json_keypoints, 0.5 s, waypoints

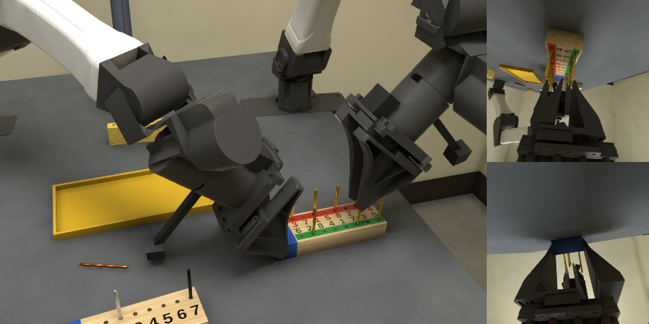R 429 186 16, -11 76 -64, -99 -15 0, 50. L 428 295 68, 9 -66 -74, 99 14 0, 18. Camera 900 81 461, -82 12 -56, 15 99 0
{"right": {"points": [442.0, 94.2, 93.0, 463.0, 190.7, 16.6, 394.2, 180.4, 16.3]}, "left": {"points": [416.7, 374.7, 156.8, 446.9, 297.8, 67.7, 409.2, 292.5, 67.6]}}

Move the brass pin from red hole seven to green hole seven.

{"right": {"points": [442.0, 92.0, 93.2, 474.4, 189.6, 15.4, 380.9, 175.2, 15.9]}, "left": {"points": [413.9, 395.7, 199.2, 473.5, 323.2, 110.6, 379.5, 309.3, 109.7]}}
